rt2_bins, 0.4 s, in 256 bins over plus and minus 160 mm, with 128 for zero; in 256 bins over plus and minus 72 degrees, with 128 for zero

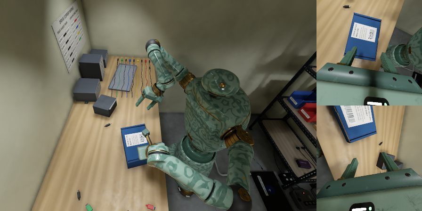R 460 -152 1040, 55 -8 -83, 83 -10 55, 70. L 528 88 1021, -7 -61 -79, -99 12 -1, 70. Base. Camera 696 425 1714, -34 -60 -73, -91 40 10

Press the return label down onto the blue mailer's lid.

0 128 128 128 128 128 128 93 131 153 139 128 128 128 93 128 128 128
